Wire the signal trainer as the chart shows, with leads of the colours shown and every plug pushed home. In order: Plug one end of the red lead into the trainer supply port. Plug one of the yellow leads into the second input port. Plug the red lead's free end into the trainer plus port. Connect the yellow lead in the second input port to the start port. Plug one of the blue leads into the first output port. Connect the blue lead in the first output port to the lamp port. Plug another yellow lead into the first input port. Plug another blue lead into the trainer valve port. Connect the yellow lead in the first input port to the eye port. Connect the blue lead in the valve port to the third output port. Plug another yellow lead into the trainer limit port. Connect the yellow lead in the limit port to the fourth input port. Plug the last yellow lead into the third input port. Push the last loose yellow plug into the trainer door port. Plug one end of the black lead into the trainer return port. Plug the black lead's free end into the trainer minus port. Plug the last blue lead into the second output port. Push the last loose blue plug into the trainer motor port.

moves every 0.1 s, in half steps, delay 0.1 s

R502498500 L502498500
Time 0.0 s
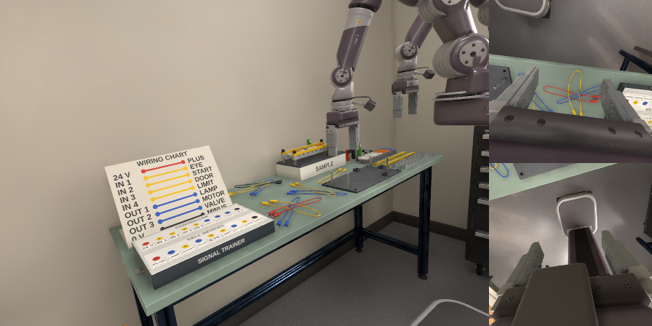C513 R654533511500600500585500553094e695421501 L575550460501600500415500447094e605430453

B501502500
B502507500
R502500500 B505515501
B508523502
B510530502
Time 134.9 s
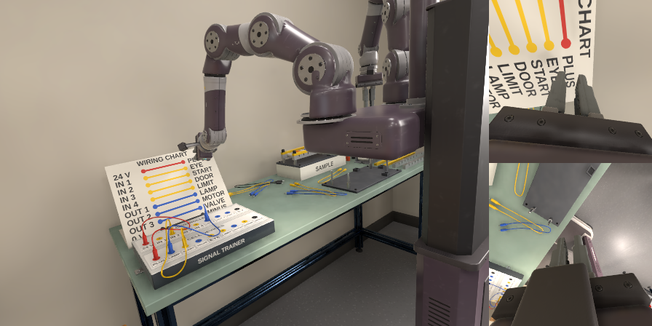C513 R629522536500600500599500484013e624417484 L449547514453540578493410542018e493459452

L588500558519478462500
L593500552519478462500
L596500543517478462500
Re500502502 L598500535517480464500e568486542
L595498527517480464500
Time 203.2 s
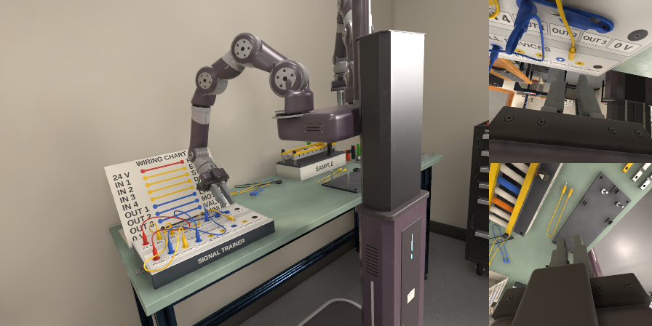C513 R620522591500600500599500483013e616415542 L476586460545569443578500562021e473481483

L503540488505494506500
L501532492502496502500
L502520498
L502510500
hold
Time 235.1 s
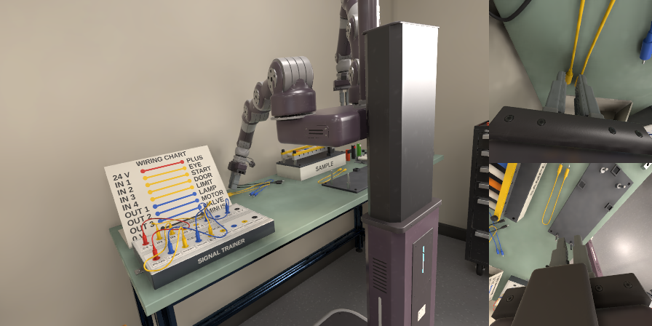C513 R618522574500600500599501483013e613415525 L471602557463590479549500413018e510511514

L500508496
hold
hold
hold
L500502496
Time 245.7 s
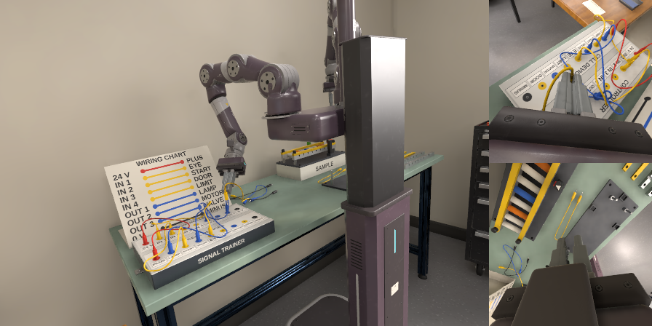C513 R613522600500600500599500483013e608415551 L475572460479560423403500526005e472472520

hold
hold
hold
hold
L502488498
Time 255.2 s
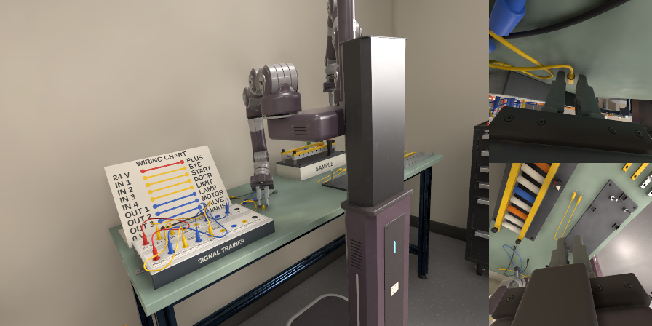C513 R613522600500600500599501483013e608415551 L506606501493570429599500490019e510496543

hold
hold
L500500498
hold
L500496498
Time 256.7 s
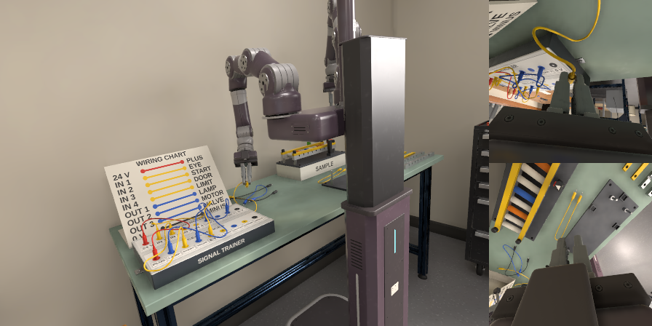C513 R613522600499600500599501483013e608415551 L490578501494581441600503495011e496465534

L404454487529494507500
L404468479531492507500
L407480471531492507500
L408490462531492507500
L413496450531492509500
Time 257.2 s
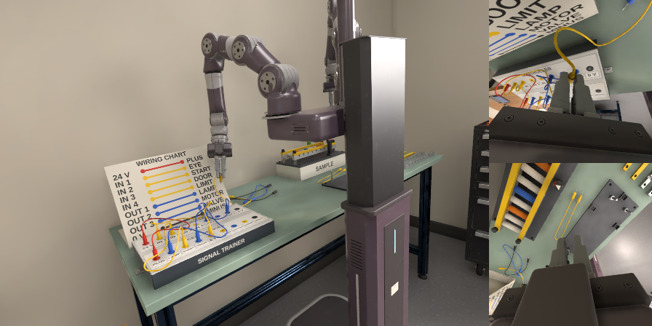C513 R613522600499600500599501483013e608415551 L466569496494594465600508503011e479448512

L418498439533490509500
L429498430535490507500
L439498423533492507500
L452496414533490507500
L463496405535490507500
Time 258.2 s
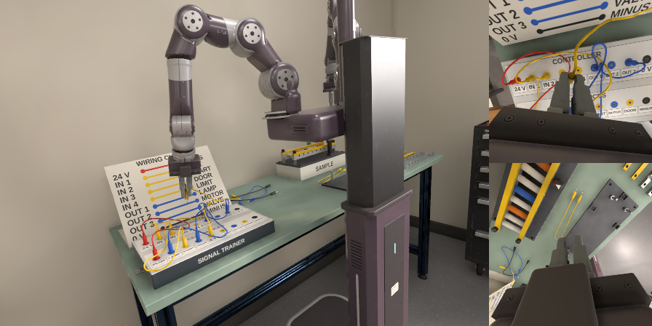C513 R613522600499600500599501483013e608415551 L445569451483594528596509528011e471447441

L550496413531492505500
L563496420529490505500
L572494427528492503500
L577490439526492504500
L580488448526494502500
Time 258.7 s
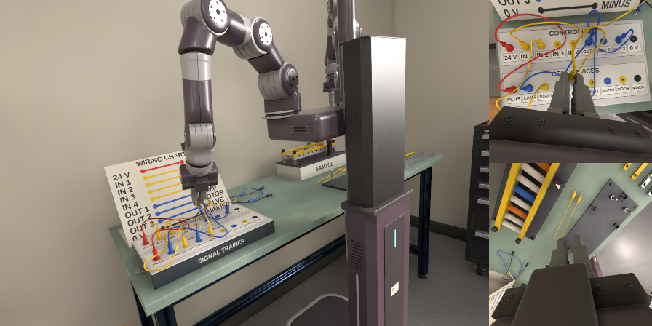C513 R613522600500600500599501483013e608415551 L462567430475582552593505537011e487453413

L578490459524494502500
L575496469522494502500
L553512487516496502500
L526528504510498501500
L505534510
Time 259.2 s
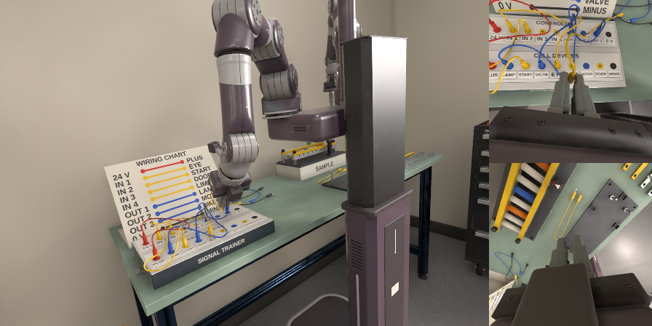C513 R613522600499600500599501483013e608415551 L478569423470570564591500542011e501461400

L497528510
L497516508
hold
hold
hold
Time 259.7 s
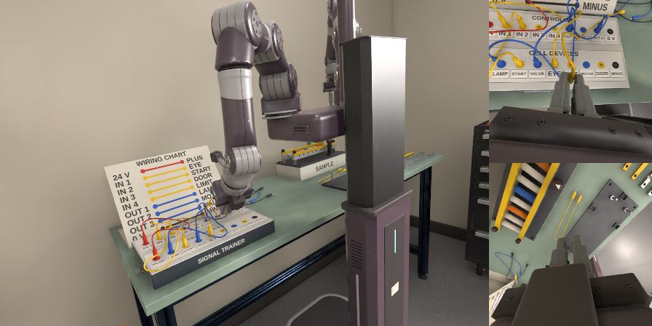C513 R613522600500600500599500483013e608415551 L477573425470570564591500542011e500464400

hold
hold
L498498504
hold
L500498504
hold
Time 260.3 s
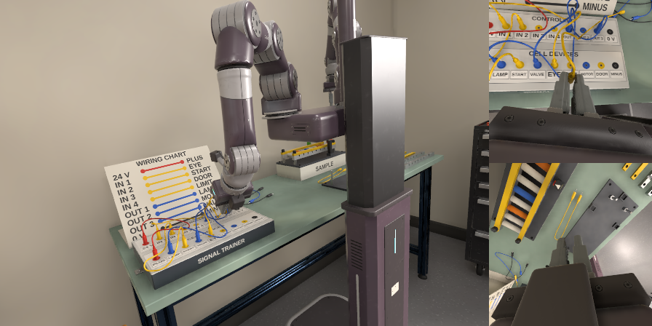C513 R613522600500600500599500483013e608415551 L477573425470571564591500542011e500464400

hold
L494510517
L485520534
L478528546
L477532552
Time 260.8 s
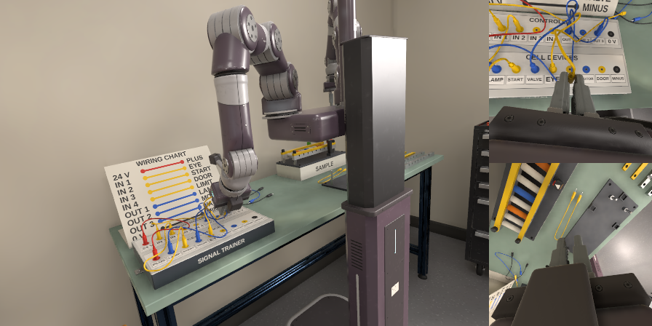C513 R613522600500600500599501483013e608415551 L474577431470570564591500542011e496467401

L478532548500500502500
L484530540
L490530523
L497530508
L500526502
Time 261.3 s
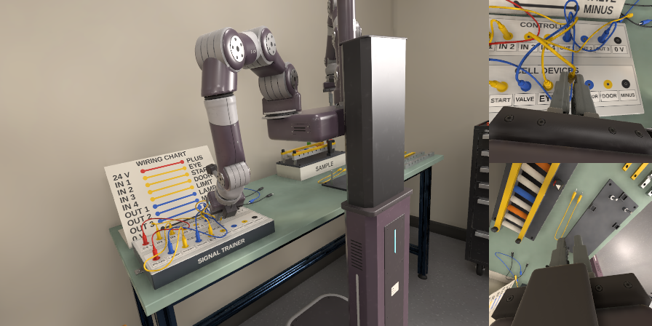C513 R613522600500600500599500483013e608415551 L470585440470570565591500542011e490476404

L500522500
L500514500
L502506502
L513502509
L521500514
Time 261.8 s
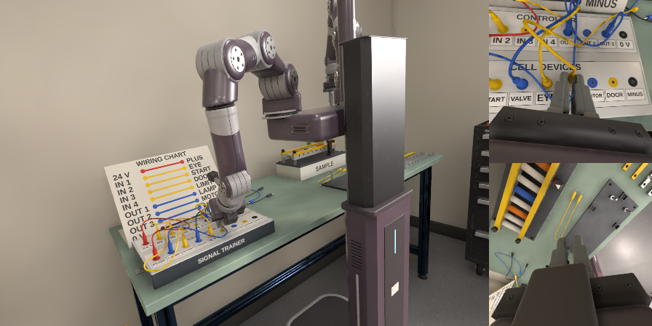C513 R613522600500600500599500483013e608415551 L471589440470570565591500542011e490480403

L522498516
L519498514
L507498505
L489498495
L481498488
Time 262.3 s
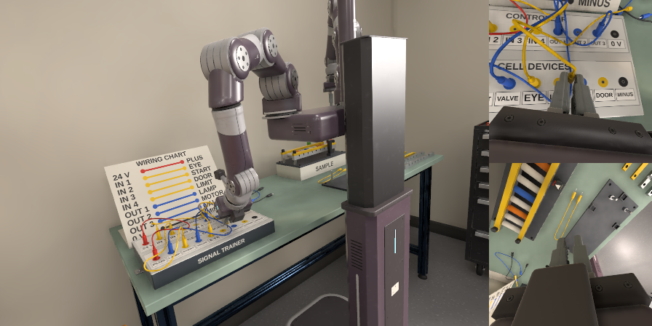C513 R613522600500600500599501483013e608415551 L474589442470570565591501542011e491479403

L481498488
L489498493
hold
L500498500
hold
hold
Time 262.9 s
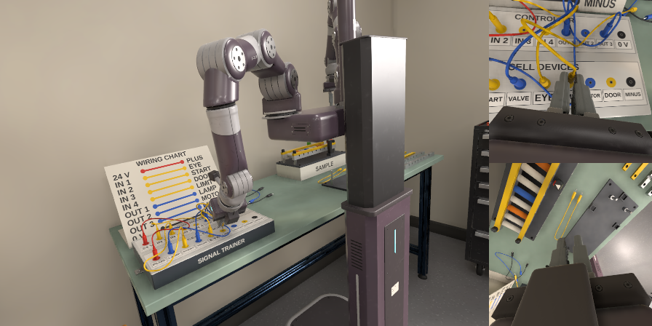C513 R613522600500600500599500483013e608415551 L471589440470570565591500542011e490479403

hold
L500500500
L500506500
L500510500
L500510500
L500510502
L500510500
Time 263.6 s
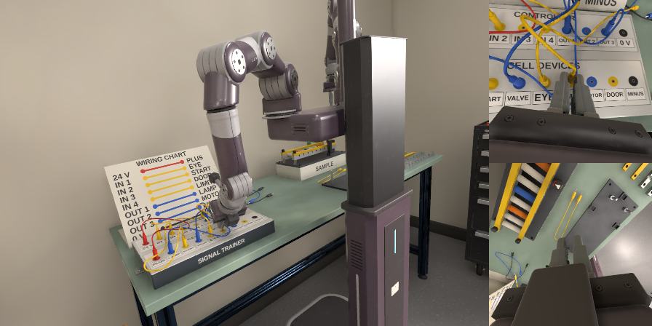C513 R613522600500600500599501483013e608415551 L471591440470570565591500542011e490481403

L500512500
L500514500
L500514502
L500516502
L500516502
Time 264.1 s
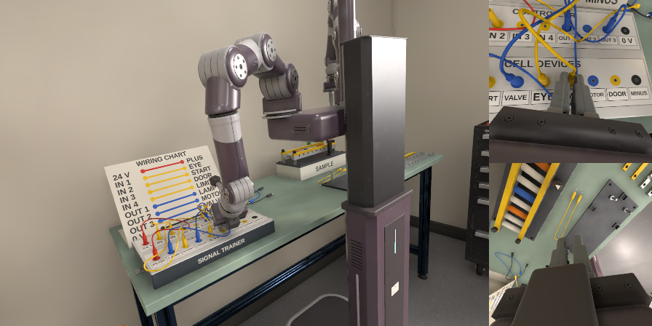C513 R613522600499600500599501483013e608415551 L471593440469569565591501542011e490484402

L500512500
L500510500
L500508502
L500506502
L500504500
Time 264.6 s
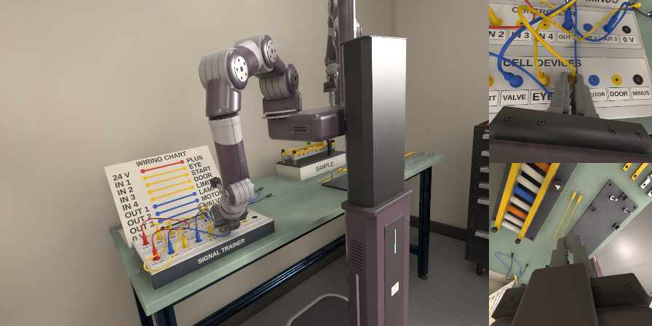C513 R613522600499600500599501483013e608415551 L471593440469569565591501542011e490485402

hold
hold
L500500500500500500500
hold
hold
hold
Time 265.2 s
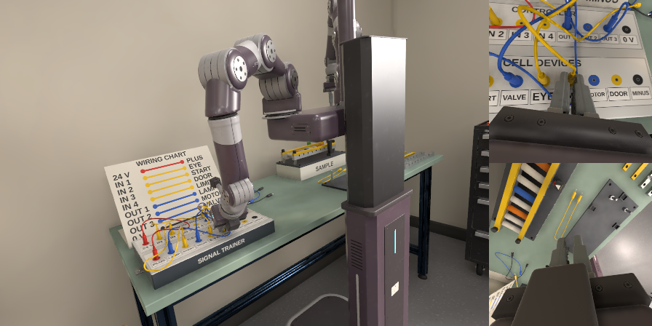C513 R613522600500600500599500483013e608415551 L471593440469569566591500542011e490484402

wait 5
L500498500500500500510
L500498500500500500507
hold
hold
L502496500498500500500
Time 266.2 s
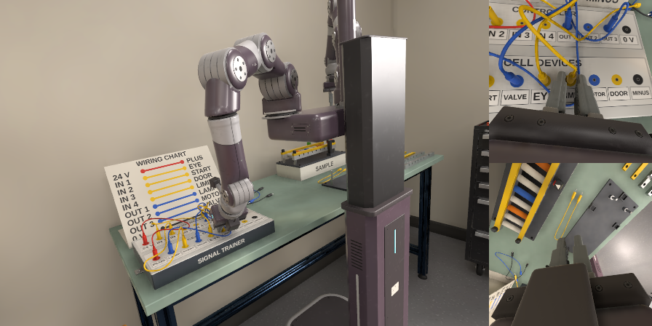C513 R613522600500600500599500483013e608415551 L471593440469569566591500542018e490484402

L505490493496500498500
L510472483494500497500
L514450473489500495500
L516432472485498491503
L518422478483494488500
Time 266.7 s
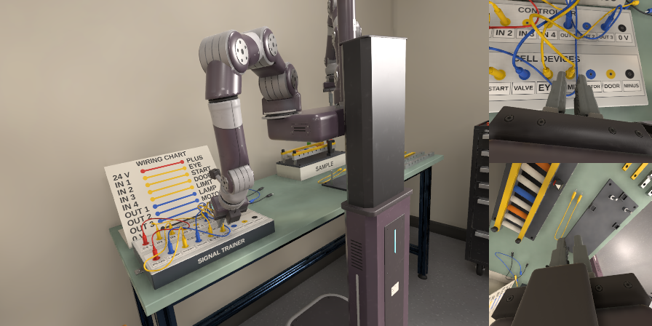C513 R613522600500600501599500483013e608415551 L473586435471574561590501543018e492476402

L514428501484484481500
L509448533489470471500
L508470566493456465500
L508484586496444462500
L509492594498440460500
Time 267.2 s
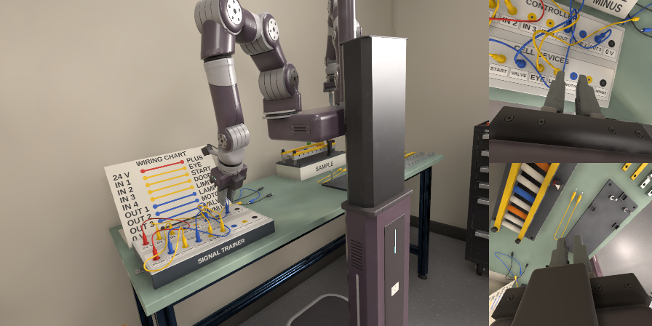C513 R613522600500600501599500483013e608415551 L477572442477587544574486566021e491453414

L511496595498438458500
L511498595498438460500
L511500597498438460500
L511500597498438460500
L511500597498438460500
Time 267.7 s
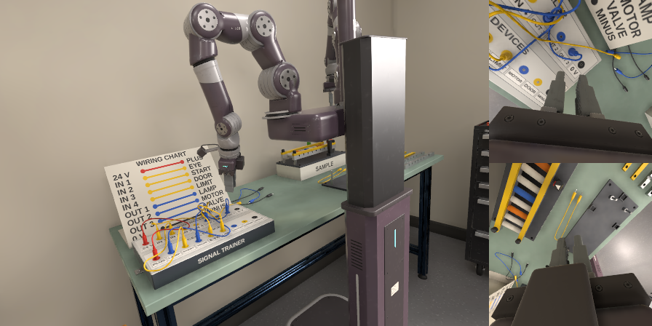C513 R613522600500600501599500483013e608415551 L480571468491595531516470594021e478448442

L511500597498438460500
L511502599498438460500
L509506600498438460500
L509514600500438462500
L511526597500440462500
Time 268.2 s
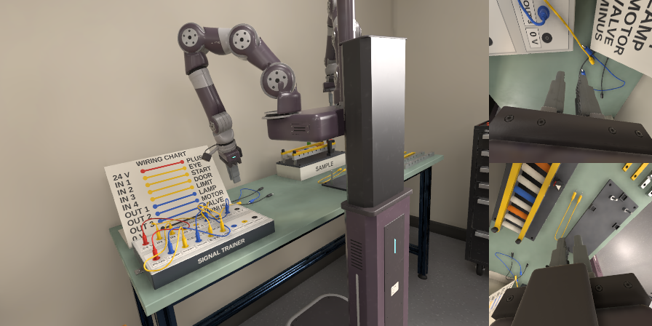C513 R613522600500600500599500483013e608415551 L483572494511596527451481585021e466448477

L513540591501444464500
L509554573501456470500
L505564550502470480500
L500560526503484490500
L499544508
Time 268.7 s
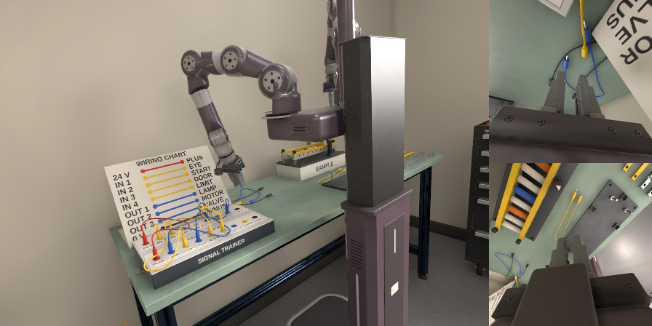C513 R613522600500600500599500483013e608415551 L485586513524592532419500559021e461463498

L500524500502498500500
L500510500
hold
hold
hold
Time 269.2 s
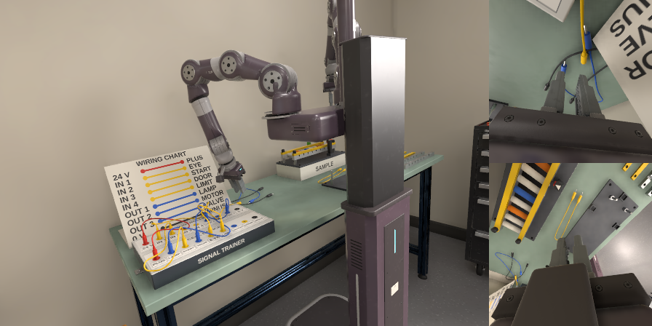C513 R613522600500600500599500483013e608415551 L485591514524591533418501557021e459470500

hold
hold
L501498494
hold
hold
hold
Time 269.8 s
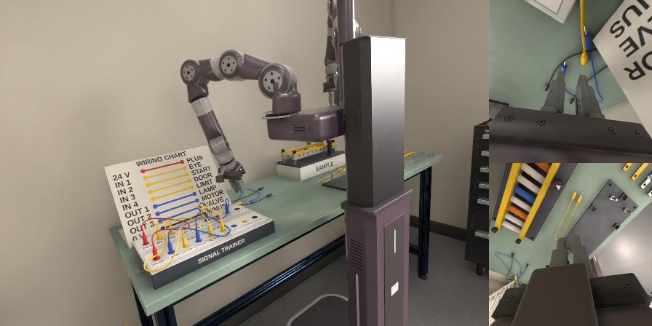C513 R613522600500600500599500483013e608415551 L485591513524591533418500557021e459470499

L498506502502490500500
L495512507504476500500
L491520511508460497500
L487524513510450497500
L487522513508456497500
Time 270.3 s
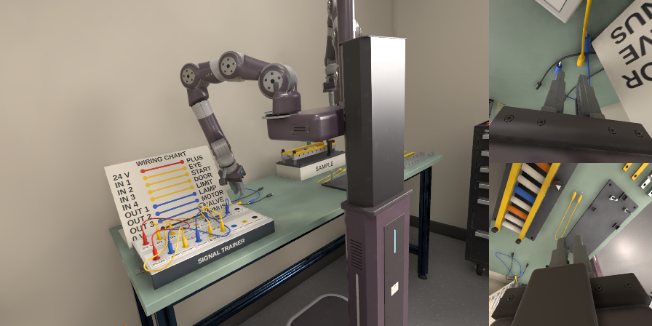C513 R613522600500600500599500483013e608415551 L484594515519590539410500543021e458474498

L493514509506468497500
L496506504504482500500
hold
hold
L502498498
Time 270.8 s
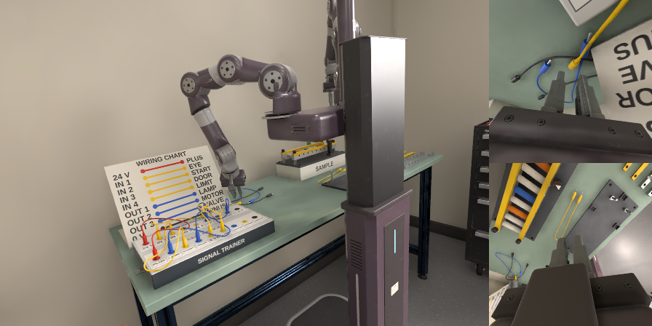C513 R613522600500600500599500483013e608415551 L481597517509588547402500519021e457481498

L502500498
L502504498
L502506498
L502508498
L502508498
L502508498
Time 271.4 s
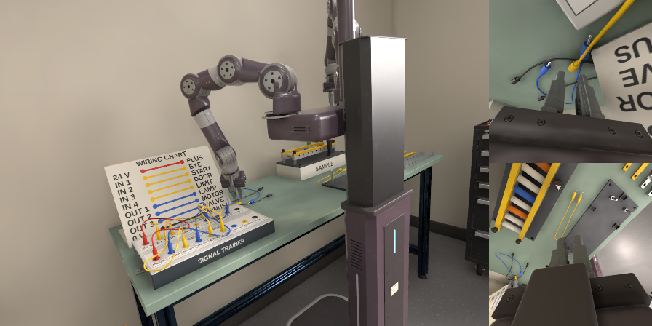C513 R613522600500600500599500483013e608415551 L482599517509588547402500519021e457483498

L500508500
L500508500
L502508498
L502508498
L502508498
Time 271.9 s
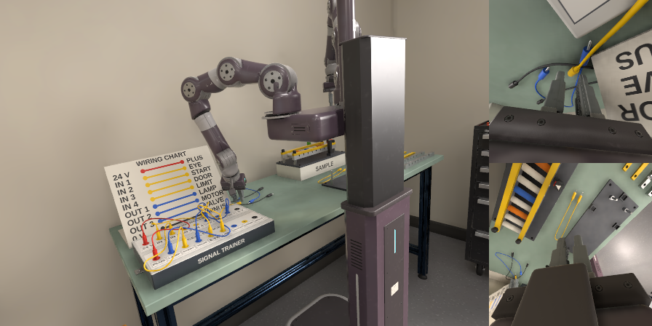C513 R613522600500600500599500483013e608415551 L482602517509588547402500519021e457485498

hold
L500500498
hold
hold
L502502496
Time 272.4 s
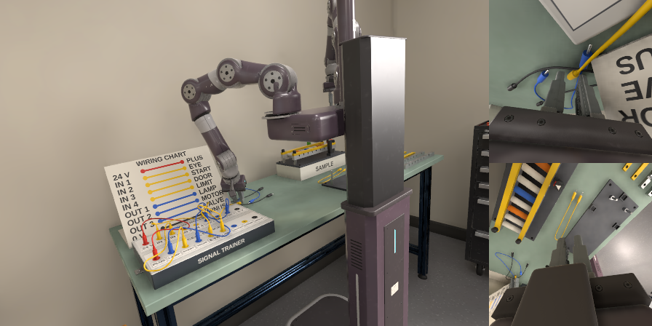C513 R613522600500600500599500483013e608415551 L481603517509588547402500519021e457486498

L499504494
L499504494
L500502498500500500479
hold
hold
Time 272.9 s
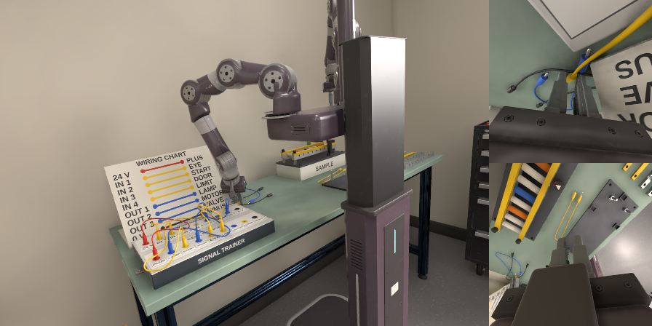C513 R613522600500600500599500483013e608415551 L481604517509588547402500519010e457487497

L502500498
L502498498
L502486498
L500468498
L502448498
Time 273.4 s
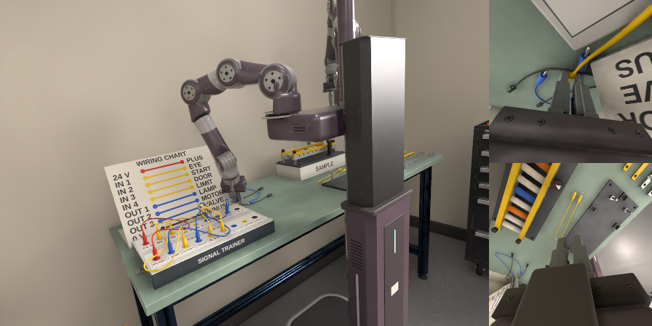C513 R613522600500600500599500483013e608415551 L481603517509588547402500519010e457486497

L502432496502504502500
L499422486505512510500
L493418472507520515500
L486418455512532525500
L480424440515542535500
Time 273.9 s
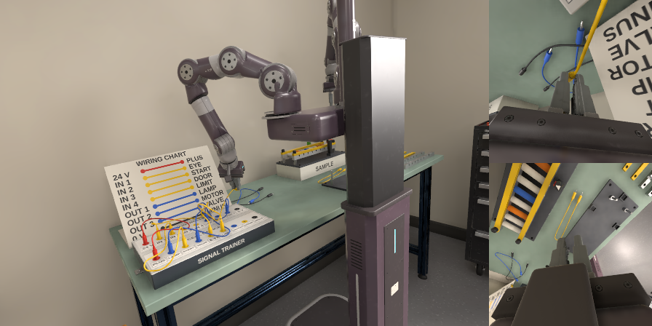C513 R613522600500600500599500483013e608415551 L480582513506587549405490529010e457464486

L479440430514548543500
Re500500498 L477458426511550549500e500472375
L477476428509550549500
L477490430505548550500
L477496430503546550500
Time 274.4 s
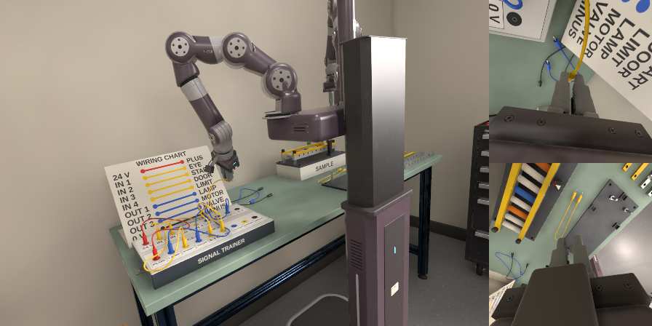C513 R613522600500600500599501483013e608415551 L475571496496581558434454560010e458457460

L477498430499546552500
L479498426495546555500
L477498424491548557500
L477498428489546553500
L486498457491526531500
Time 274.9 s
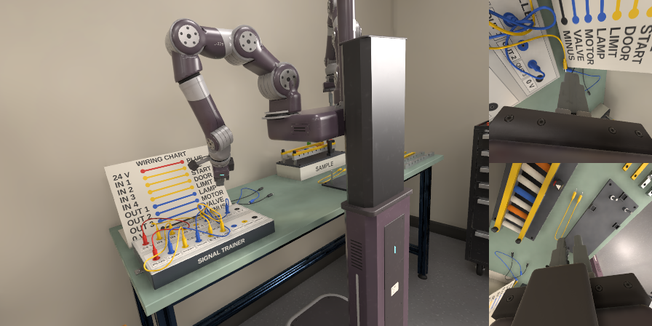C513 R613522600500600500599501483013e608415551 L468570477483577562494437577000e466458434

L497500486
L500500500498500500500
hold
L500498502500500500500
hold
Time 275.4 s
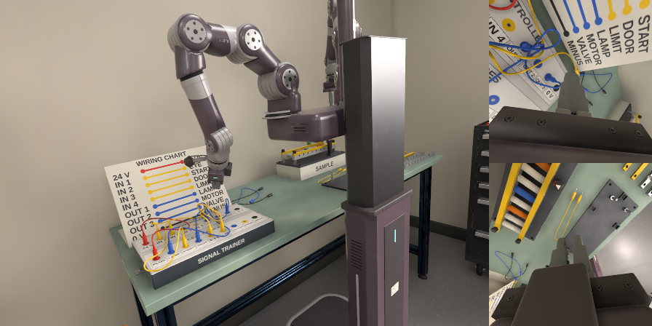C513 R613522600500600500599500483013e608415551 L466570471479577561512440579000e470457429

L502498500500500500518
L502500504500508500500
L501500508500518500500
L500502518498534500500
L501502528496554500500
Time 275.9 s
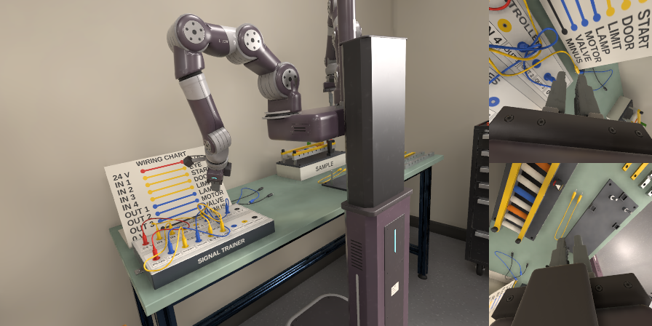C513 R613522600500600500599501483013e608415551 L466570472485577562520441578018e467457432

L501500530494564501500
L501498528494564501500
L501498528492564503500
L500500524488564505500
L500500524487564507500
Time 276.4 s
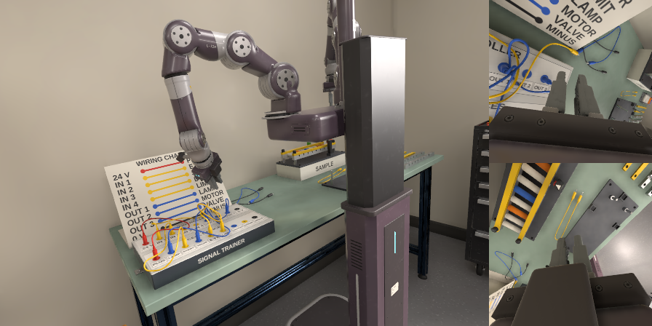C513 R613522600500600500599500483013e608415551 L466570479517580557558445560018e460455446

L498500522485564509500
L496500522485564511500
L494500525483566516500
L490504523484566518500
L490510521486562519500
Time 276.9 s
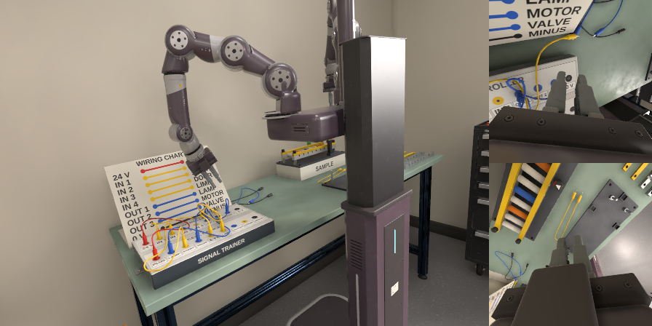C513 R613522600500600500599500483013e608415551 L465571486535590524590460516018e458451473

L490522521488558523500
L488536521488556525500
L488556521490554525500
L488574519492552523500
L489566515496538518500
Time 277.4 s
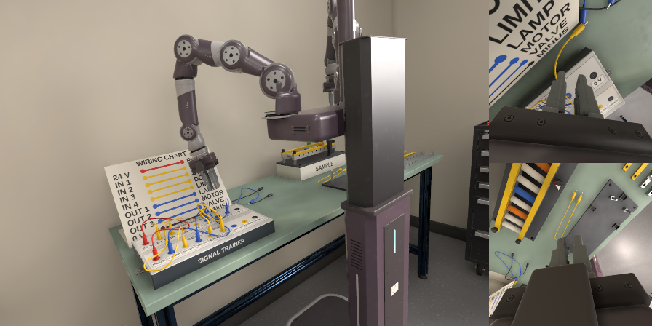C513 R613522600500600500599500483013e608415551 L461582492521598498592479468018e459459491

L493546511499524514500
L498522504499512508500
L502506498
hold
hold
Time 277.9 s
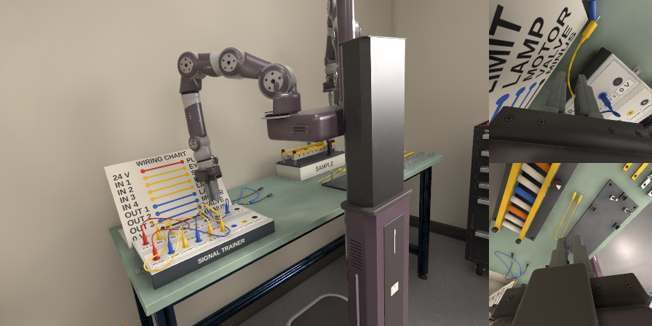C513 R613522600500600500599500483013e608415551 L460591494512599493587486453018e458464495

L502508498
L502518496
L503530494
L503538492
L501538492
